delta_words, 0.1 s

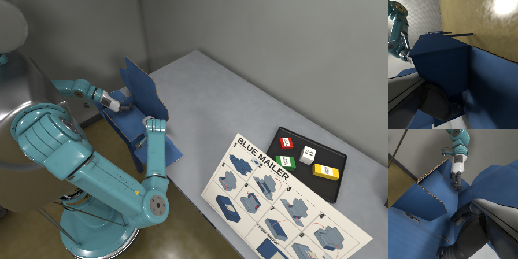R -170 815 618, 10 98 17, -47 -10 88, 60, tips 15 10 124, 21 84 125, 4 85 125. L -314 820 788, 59 61 53, -67 0 74, 0, tips 17 -36 124, 23 -49 125, 4 -50 123. Base. Camera 1622, 1 79 62, 100 -1 0

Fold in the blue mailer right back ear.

R right 9 up 3 near 32 tipaway 0 open 1t500500500i500500500m500500500 L down 11 away 4 tipaway 2 tipright 1t500482493i497512494m500501499 B500500500
